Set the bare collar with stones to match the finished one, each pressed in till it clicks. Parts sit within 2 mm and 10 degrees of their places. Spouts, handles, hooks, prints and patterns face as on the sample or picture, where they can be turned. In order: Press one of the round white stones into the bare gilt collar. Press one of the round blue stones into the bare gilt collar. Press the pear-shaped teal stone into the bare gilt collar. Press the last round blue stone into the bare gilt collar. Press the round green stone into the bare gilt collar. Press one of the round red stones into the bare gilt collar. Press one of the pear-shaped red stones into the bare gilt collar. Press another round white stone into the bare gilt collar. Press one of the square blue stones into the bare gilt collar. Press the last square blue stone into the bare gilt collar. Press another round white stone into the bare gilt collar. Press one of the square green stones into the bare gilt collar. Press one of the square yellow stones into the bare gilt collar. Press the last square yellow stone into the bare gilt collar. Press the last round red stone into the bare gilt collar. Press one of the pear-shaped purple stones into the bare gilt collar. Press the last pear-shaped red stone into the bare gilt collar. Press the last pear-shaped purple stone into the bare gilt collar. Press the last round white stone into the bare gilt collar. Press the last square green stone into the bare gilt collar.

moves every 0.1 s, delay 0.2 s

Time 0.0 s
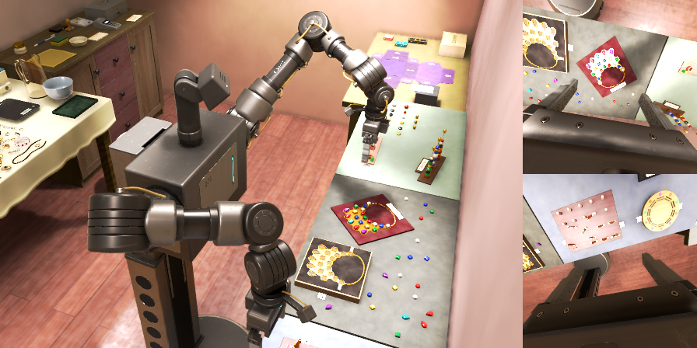C537 R505721403500600500459500409110e442639401 L590731590500600500541500591110e544644630

hold
R500497500 L500497500
R500490500e500491500 L500490500e500491500
R500482500e500482500 L500482500e500482500
R499474500e500475501 L500474500e499475500
R499473500e499475502 L499473501e499475499
R500474500e500476501 L499474500e499476500
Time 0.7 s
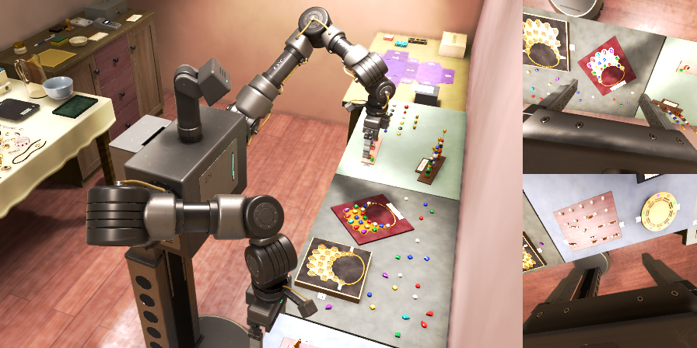C537 R505716403500600500459500409110e442636401 L590726590500600500541500591110e543641630

R500478500e500477500 L500477500e500477500
R500482500e501479498 L500482500e502479501
R500490500e501486497 L500490500e502486501
hold
hold
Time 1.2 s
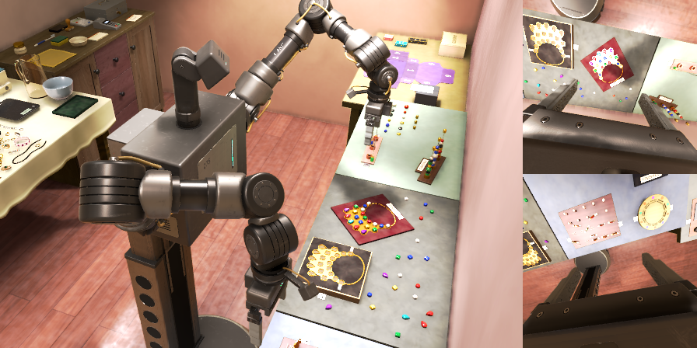C537 R505704403500600500459500409110e442624401 L590714590500600500541500591110e543629630

hold
hold
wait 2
L500499501
L501499504499500500500
L501498507497499499500
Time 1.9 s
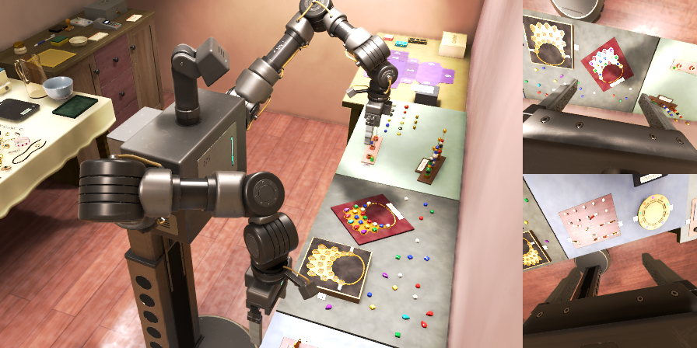C537 R505704403500600500459500409110e442623401 L590714590500600500541500591110e544628630

L501498510496499498500
L500497513495499498500
L500497516494499498500e488506522
L500497517493499498500e485508525
L500499517491500497500e483511529
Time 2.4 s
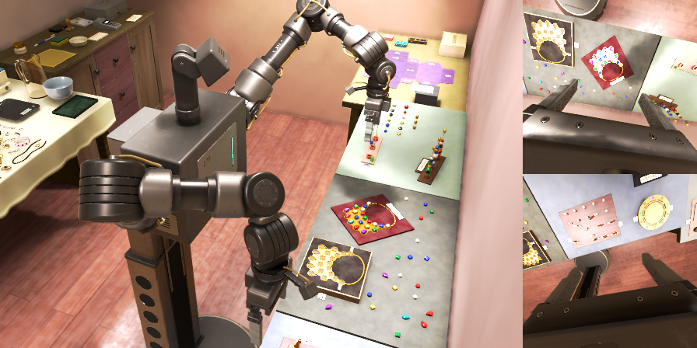C537 R505704403500600500459500409110e442623401 L590714593502600495540504592110e541630636

L499501517490500497500
L499502517489500497500
L498505516488501497500e482526535
L498507512486502496500e482531535
L498510507485504496500e483536534
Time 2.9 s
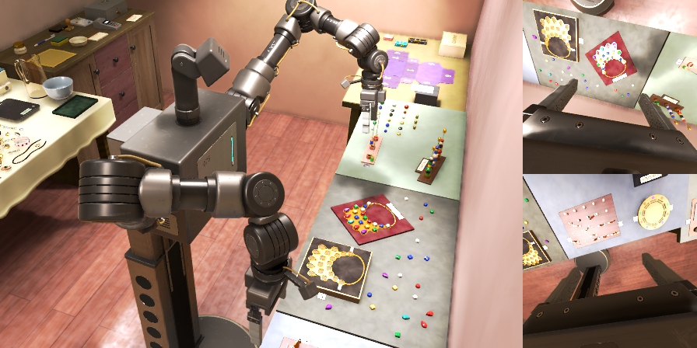C537 R505704403500600500459500409110e442623401 L590713602507598480540516590110e533637651

L498512501484505495500e486543532
L498515494483506495500e489549529
L499515485482507494500e494553524
L499518479482508495500e499557519
L497521474483508497500e504557512
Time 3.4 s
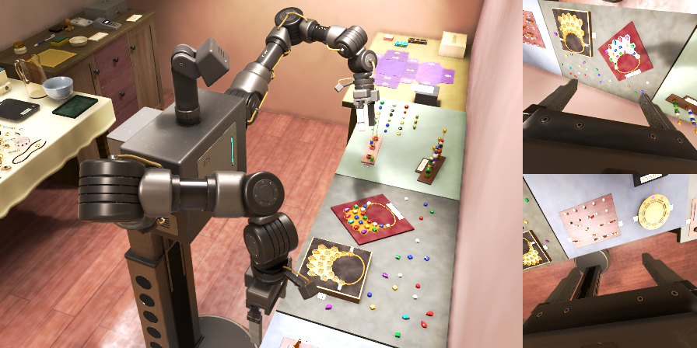C537 R505704403500600500459500409110e442623401 L589718604512588454548535581110e525656667

L494528471485507501500e509556505
L492530465488506504500e515554498
L490530458489508505500e521553491
L488527449490510505500e526551483
L487522442491513503500e532543476
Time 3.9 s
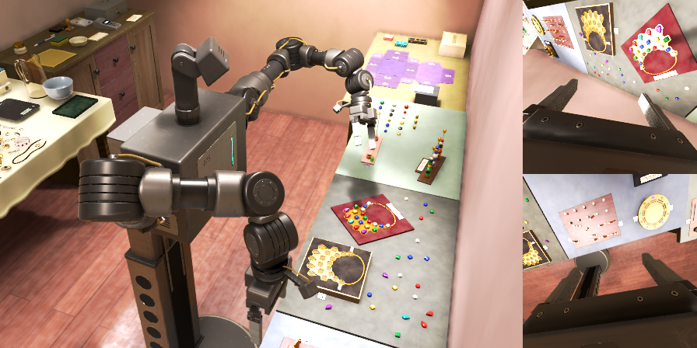C537 R505704403500600500459500409110e442623401 L587730591507572431558554562110e528683672

L484517437493515502500e537536469
L480512433494518501500e540528463
L477507432496519500500e543521457
L475503433498520498500e543511453
L473500437501521496500e542502449
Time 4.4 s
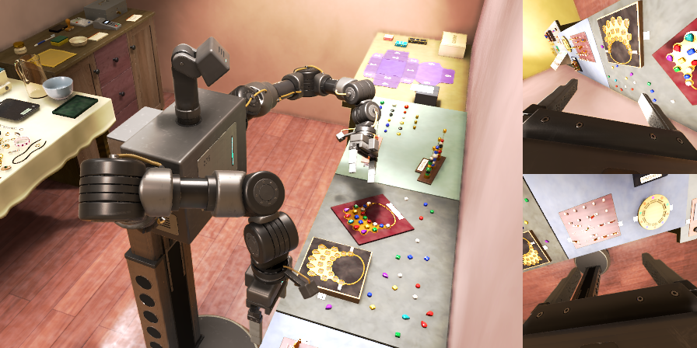C537 R505704403500600500459500409110e442623401 L580741562486561422566564539110e544704659

L471498441502522494500e541493446
L470497447504522492500e537486445
L471498455506521490500e533479445
L473498461507520489500e529470446
L476498469509519488500e523466447
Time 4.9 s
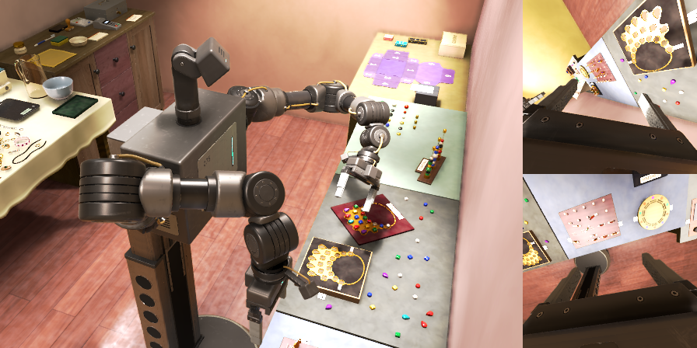C537 R505704403500600500459500409110e442623401 L568741532464564432580559513110e565705634

L480499476510518487500e520461448
L484500482511517486500e514458450
L489500487511516485500e508453453
L494500492511514485500e503453458
L499499497511512485500e499456462
